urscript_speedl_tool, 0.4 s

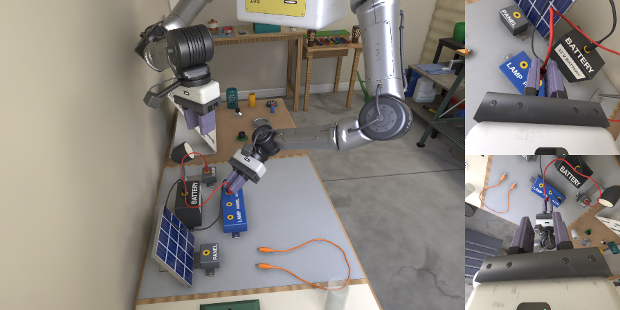R -92 333 608, 0 100 0, -75 0 66, 32. L -37 580 678, -65 51 -57, -72 -16 68, 12. Base. Camera 697, -3 57 82, 100 6 0

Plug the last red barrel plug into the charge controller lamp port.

speedl(in_tool([0.000, 0.000, 0.000, 0.00, 0.00, 0.00]), a=5) # right
rq_move(167) # right
speedl(in_tool([-0.016, -0.061, 0.071, -0.31, 0.59, 0.51]), a=5) # left
rq_move(254) # left
set_base([0.000, 0.000, 0.000])
